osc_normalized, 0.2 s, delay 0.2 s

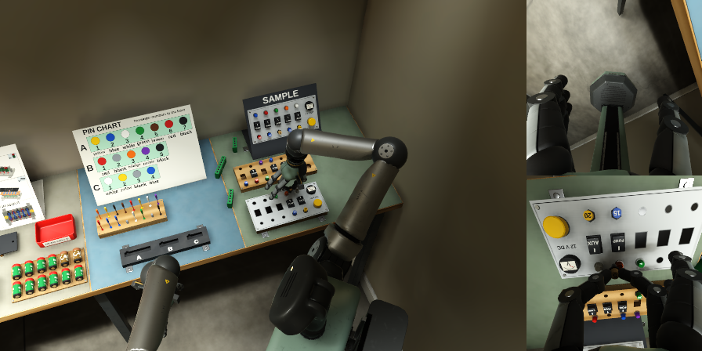R 299 -553 937, 4 3 -100, 76 64 5, 7, tips 0 -12 144, 23 82 143, 0 12 146, -23 84 142. L 484 21 946, 0 0 -100, 0 -100 0, 126, tips 0 76 145, 23 -74 147, 0 -74 147, -23 -74 147. Base. Camera 4 425 2385, 23 -55 -80, -92 -38 0

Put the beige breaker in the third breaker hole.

[-0.019, 0.206, -0.021, 0.008, -0.004, -0.001, 1.00, 0.000, 0.000, 0.000, 0.000, 0.000, 0.000, 0.000, 0.000, 0.000, 0.000, 0.000, 0.000, 0.000, 0.000, 0.000, 0.000, 0.000, 0.000, -1.00, 0.000, 0.000, 0.000, 0.000, 0.000, 0.000, 0.000, 0.000, 0.000, 0.000, 0.000, 0.000, 0.000, 0.000, 0.000]
